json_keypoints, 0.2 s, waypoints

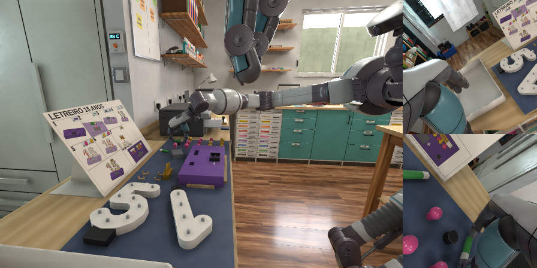R 942 -298 37, 5 -34 -94, 100 5 3, 29, tips 20 22 153, 22 90 155, 9 54 93. L 596 546 369, 0 0 -100, -100 0 0, 119, tips 21 14 152, 30 -130 154, 6 -130 154. Base. Camera 683 716 354, 12 -96 -27, -99 -13 0
{"right": {"points": [935.8, -257.0, 149.2, 917.2, -299.5, 35.8, 966.2, -296.9, 37.4], "thumb": [20.2, 22.5, 153.3], "index": [21.9, 89.6, 154.7], "middle": [8.6, 54.4, 92.7]}, "left": {"points": [595.4, 546.1, 489.4, 526.2, 546.3, 369.2, 665.2, 546.3, 369.6], "thumb": [21.4, 13.5, 151.9], "index": [29.9, -129.6, 153.6], "middle": [5.8, -130.1, 154.5]}, "base": [0.0, 0.0, 0.000]}

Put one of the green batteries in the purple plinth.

{"right": {"points": [936.0, -257.6, 147.0, 925.3, -299.7, 33.9, 959.4, -297.9, 35.1], "thumb": [22.2, 32.5, 152.3], "index": [22.9, 80.6, 153.7], "middle": [8.6, 53.4, 88.7]}, "left": {"points": [595.9, 546.0, 489.3, 526.7, 546.2, 369.1, 665.7, 546.2, 369.5]}, "base": [0.1, -0.2, 0.000]}
